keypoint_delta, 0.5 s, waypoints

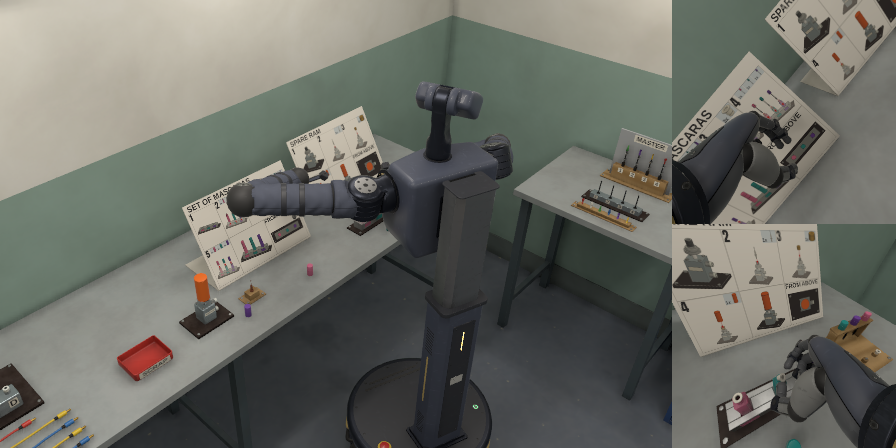R 154 1404 2084, -53 85 -4, -3 3 100, 12, tips 18 28 106, 18 65 108, 7 44 74, -10 40 66, -21 39 59. L -151 1325 1889, 1 100 0, 45 0 -89, 31, tips 15 -24 125, 24 -70 125, 7 -70 125, -10 -41 66, -22 -39 60. Base. Camera 1494, 0 59 81, 100 0 0

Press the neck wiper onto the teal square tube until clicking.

R500500500500500509501500491t500505500i501492500m500500500r500500499l501500499 L500500500t499500500i500500500m500500500r500500499l500500500 B500500500
